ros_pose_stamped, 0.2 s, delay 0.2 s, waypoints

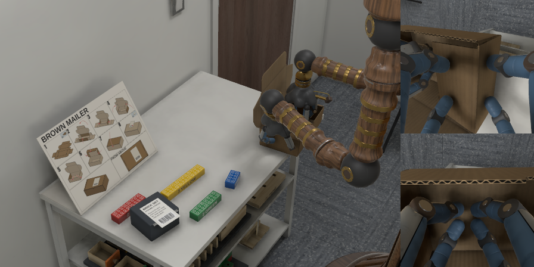R 599 -110 21, 0 0 -100, 45 89 0, 21, tips 0 -20 179, 20 1 179, 1 20 179, -20 1 179. L 540 44 75, 18 -51 -84, -86 33 -39, 76, tips 0 50 178, 46 -1 177, 0 -46 177, -51 2 178. Base. Camera -608 1475 1445, 60 -53 -60, -67 -75 -1
right_pose: {position: {x: 0.5993, y: -0.1100, z: 0.0211}, orientation: {x: 0.233, y: 0.973, z: -0.001, w: 0.001}}
right_gripper: {position: 0.0205}
right_thumb: {thumb_x: 0.0000, thumb_y: -0.0203, thumb_z: 0.1790}
right_index: {index_x: 0.0196, index_y: 0.0009, index_z: 0.1789}
right_middle: {middle_x: 0.0009, middle_y: 0.0198, middle_z: 0.1790}
right_ring: {ring_x: -0.0200, ring_y: 0.0005, ring_z: 0.1788}
left_pose: {position: {x: 0.5399, y: 0.0437, z: 0.0750}, orientation: {x: 0.508, y: -0.813, z: 0.276, w: 0.062}}
left_gripper: {position: 0.0763}
left_thumb: {thumb_x: 0.0000, thumb_y: 0.0498, thumb_z: 0.1776}
left_index: {index_x: 0.0461, index_y: -0.0009, index_z: 0.1770}
left_middle: {middle_x: 0.0002, middle_y: -0.0461, middle_z: 0.1768}
left_ring: {ring_x: -0.0509, ring_y: 0.0020, ring_z: 0.1779}
base: {forward: 0.0000, left: 0.0000, turn_left: 0.000}

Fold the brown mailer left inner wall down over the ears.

right_pose: {position: {x: 0.5956, y: -0.1106, z: 0.0071}, orientation: {x: 0.234, y: 0.972, z: 0.001, w: 0.000}}
right_gripper: {position: 0.0207}
right_thumb: {thumb_x: 0.0000, thumb_y: -0.0207, thumb_z: 0.1799}
right_index: {index_x: 0.0236, index_y: 0.0015, index_z: 0.1809}
right_middle: {middle_x: -0.0031, middle_y: 0.0199, middle_z: 0.1800}
right_ring: {ring_x: -0.0200, ring_y: 0.0006, ring_z: 0.1788}
left_pose: {position: {x: 0.5464, y: 0.0394, z: 0.0566}, orientation: {x: 0.522, y: -0.842, z: 0.134, w: 0.029}}
left_gripper: {position: 0.0716}
left_thumb: {thumb_x: 0.0000, thumb_y: 0.0472, thumb_z: 0.1770}
left_index: {index_x: 0.0436, index_y: -0.0001, index_z: 0.1766}
left_middle: {middle_x: 0.0004, middle_y: -0.0434, middle_z: 0.1767}
left_ring: {ring_x: -0.0461, ring_y: 0.0004, ring_z: 0.1769}
base: {forward: 0.0000, left: 0.0001, turn_left: 0.000}
